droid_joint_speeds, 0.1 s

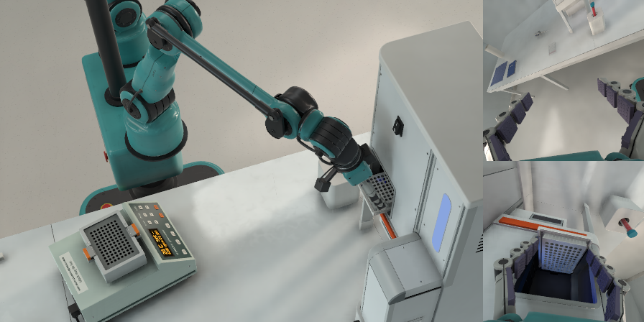R joints 58 24 100 22 77 -60, 442 -659 288, 43 0 -90, 0 100 0, 91. L joints 12 4 103 51 80 70, 551 84 375, 33 -71 -62, -92 -11 -37, 116. Torso joints 158. Camera -77 -1576 1778, 14 58 -80, 95 -30 -5

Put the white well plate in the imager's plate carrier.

[0.19, -0.23, -0.24, 0.04, 0.07, -0.18, 0.21, 0.00, 0.00, 0.00, 0.00, 0.00, 0.00, 0.00, 0.000]
